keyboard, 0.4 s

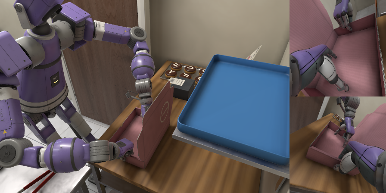R -118 790 588, 7 99 9, 59 -12 80, 0, tips 15 36 124, 17 51 122, 7 46 63, -11 43 56. L -20 804 753, 1 100 -1, -23 1 97, 68, tips 17 11 122, 15 -101 125, 6 -44 74, -10 -40 66. Base. Camera 818, -3 62 79, 100 4 0

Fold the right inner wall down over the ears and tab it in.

R> d1 f15 w2 k1 thumb -3 -21 14 index -4 20 14 ring 0 1 -1 L> x15
